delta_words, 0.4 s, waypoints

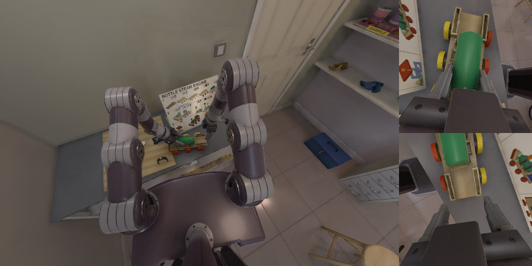R 43 706 433, -20 98 -2, -17 -1 99, 70. L -117 754 403, 60 80 9, 17 -2 -99, 49. Base. Camera 834, 0 85 52, 100 0 0

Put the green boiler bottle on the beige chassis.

R right 0 L down 9 tipaway 0 close 5 B500500500
